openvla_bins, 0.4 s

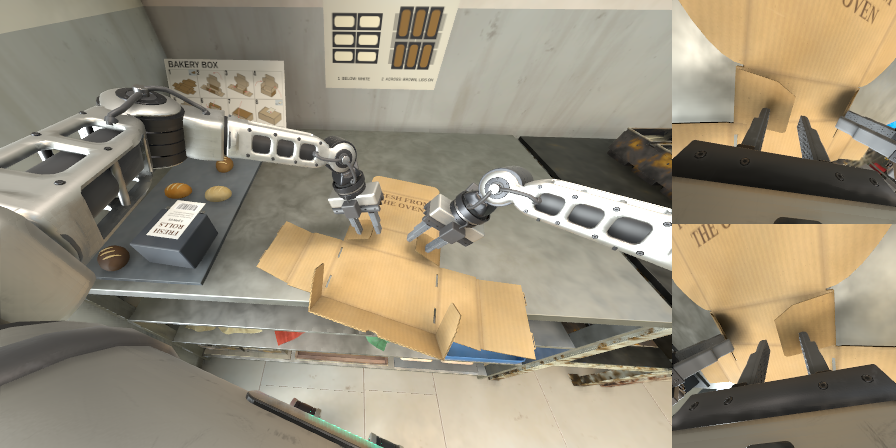R 202 42 539, -38 51 77, 86 50 10, 42. L 81 11 568, 38 70 60, 86 -4 -50, 40. Base. Head 19 49. Camera 479, 0 -66 -75

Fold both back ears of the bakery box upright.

136 130 126 104 130 117 98 120 125 130 114 116 148 93 128 128 128 128 128
